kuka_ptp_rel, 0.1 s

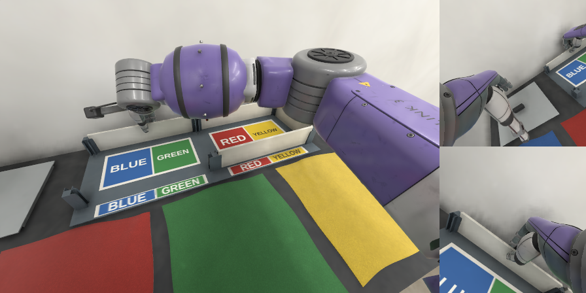R joints 131 18 -93 90 45 -70 76, 666 37 60, 24 4 -97, 96 10 24, 1, tips 15 37 124, 20 53 125, 4 53 125, -12 51 121. L joints 126 78 -46 112 86 -99 30, 470 360 228, 0 0 -100, -100 0 0, 96, tips 15 12 123, 21 -106 124, 4 -106 125, -12 -107 122. Torso joints 246. Base. Head -20 41. Camera 212 -29 335, 71 -26 -66, -34 -94 0

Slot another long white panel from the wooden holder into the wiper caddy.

R: GRIP(4.1)
R: SET_thumb({thumb_x 0.0, thumb_y -5.6, thumb_z 1.2})
R: SET_index({index_x 0.0, index_y 4.6, index_z 1.3})
R: SET_middle({middle_x 0.0, middle_y 2.2, middle_z 0.7})
R: SET_ring({ring_x -0.1, ring_y 2.4, ring_z 0.6})
